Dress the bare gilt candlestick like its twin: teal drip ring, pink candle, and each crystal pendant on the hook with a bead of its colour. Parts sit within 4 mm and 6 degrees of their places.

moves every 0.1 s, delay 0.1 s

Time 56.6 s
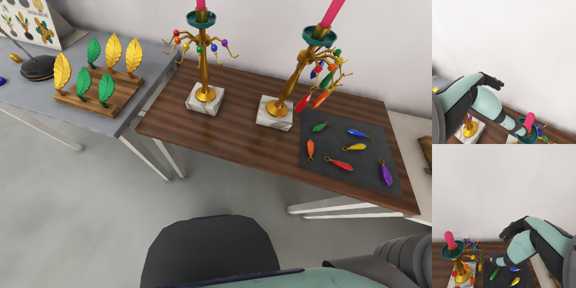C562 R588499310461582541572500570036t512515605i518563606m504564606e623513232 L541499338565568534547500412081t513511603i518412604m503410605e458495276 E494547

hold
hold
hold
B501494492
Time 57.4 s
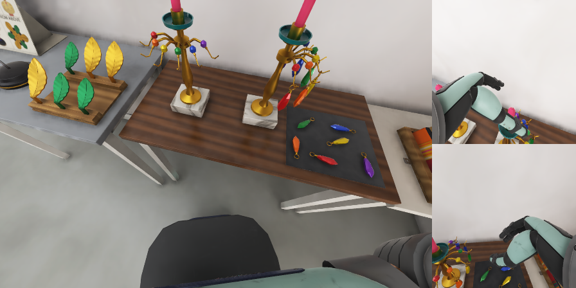C562 R588498310461583541572499570036t512515605i518563606m504564606e622513234 L541499338565568534546499411081t513511603i518412604m503410605e457492273 E494547

B504452435
B504451434
B504454438
B503461446
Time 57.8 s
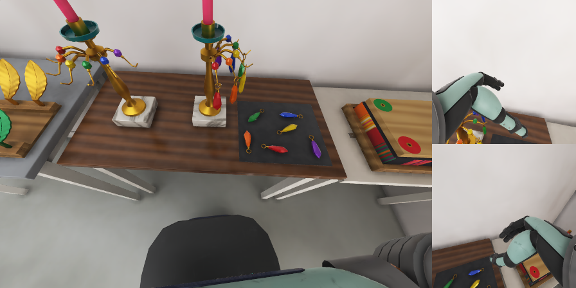C562 R588499310460582541572500570036t512515605i518563606m504564606e619513234 L541499338564569534547500412081t513511603i518412604m503410605e453492272 E494547

B502470458
B502480473
B501492489
hold
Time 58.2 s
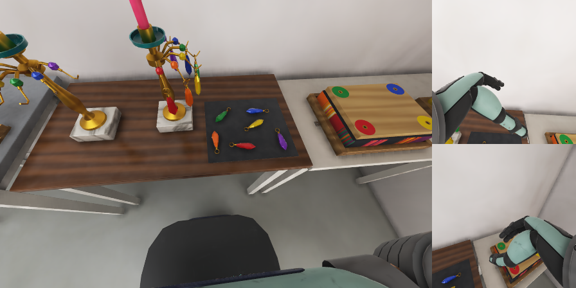C562 R587499310460582541572500570036t512515605i518563606m504564606e621513233 L540499338564569534547500412081t513511603i518412604m503410605e454492274 E494547

hold
hold
hold
hold
